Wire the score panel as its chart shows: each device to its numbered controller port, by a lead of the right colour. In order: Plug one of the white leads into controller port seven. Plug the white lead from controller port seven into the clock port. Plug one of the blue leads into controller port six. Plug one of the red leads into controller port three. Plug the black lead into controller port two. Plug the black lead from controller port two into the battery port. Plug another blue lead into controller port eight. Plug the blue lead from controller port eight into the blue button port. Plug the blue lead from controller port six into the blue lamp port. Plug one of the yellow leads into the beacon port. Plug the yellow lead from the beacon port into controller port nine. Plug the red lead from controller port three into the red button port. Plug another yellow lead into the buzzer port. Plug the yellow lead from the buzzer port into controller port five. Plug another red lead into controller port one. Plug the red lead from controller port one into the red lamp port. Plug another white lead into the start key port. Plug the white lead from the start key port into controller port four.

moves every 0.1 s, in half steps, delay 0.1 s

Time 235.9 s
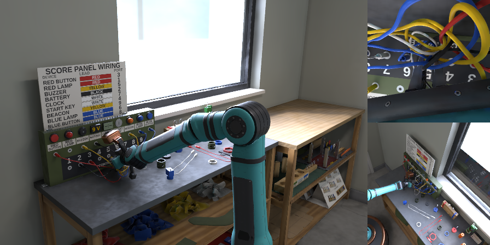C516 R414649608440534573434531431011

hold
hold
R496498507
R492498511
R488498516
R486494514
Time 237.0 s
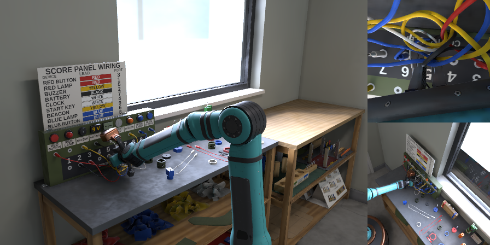C516 R411647610440535572434531431011

R492498511
R489500514
R488500516
R488500516
hold
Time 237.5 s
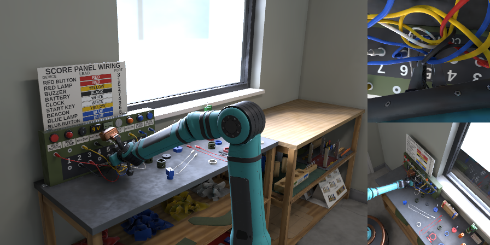C516 R410647612440534573434531431011

R499500504
R503500500
hold
hold
hold
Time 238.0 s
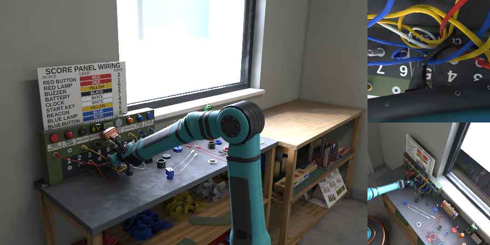C516 R410647612440533573434531431011

R503498500500502500514
hold
R503498500
hold
hold
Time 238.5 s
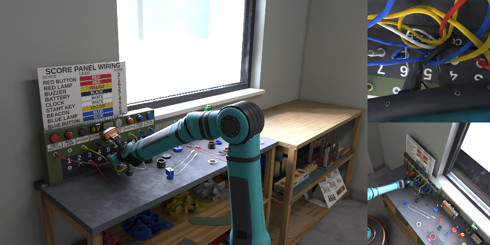C516 R410647612441533573433531432025

hold
R520492483497500500500
R538486467494500500500
R563476444489502500500
R580468429484502502500
R581466428482504502500
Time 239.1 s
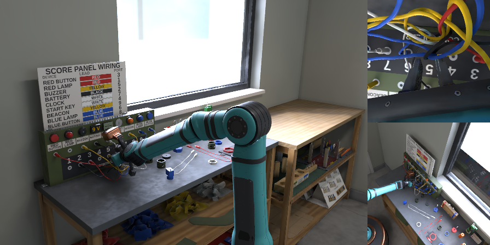C516 R417645606441537572433528431025

R574466432482504502500
R563470444483502500500
R553474454483502500500
R549476461486502500500
R548478465486502500500
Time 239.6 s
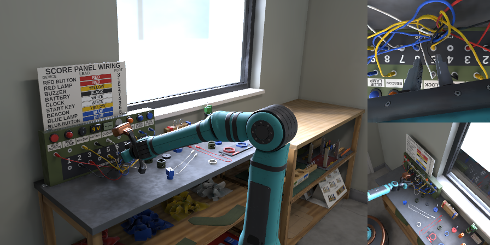C516 R428640596442543569432520430025

R550478471486502500500
R555478475484502499500
R561478481484502499500
R566478486483502500500
R576478496482502499500
